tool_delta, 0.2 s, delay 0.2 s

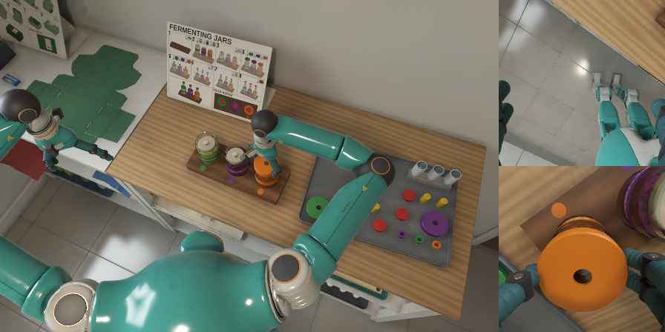R -9 950 493, 0 100 1, -57 -1 82, 71, tips 0 -45 145, 12 43 146, -12 45 146. L -504 747 416, 0 100 0, 99 0 12, 126, tips 0 75 145, 12 -74 147, -12 -74 147. Base. Camera 1088, -6 89 46, 100 7 0

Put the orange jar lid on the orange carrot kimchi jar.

R500501506502499569485t500538490i500468494m500466493 L500500500 B500500500
